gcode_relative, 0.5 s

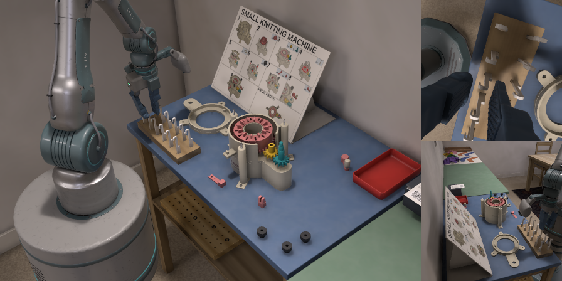R 364 203 115, 2 -1 -100, 100 -3 2, 23. Base. Camera -309 -1098 1160, 43 64 -63, 79 -61 -8

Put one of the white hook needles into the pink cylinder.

G91 G1 X-0.2 Y1.4 Z-0.8
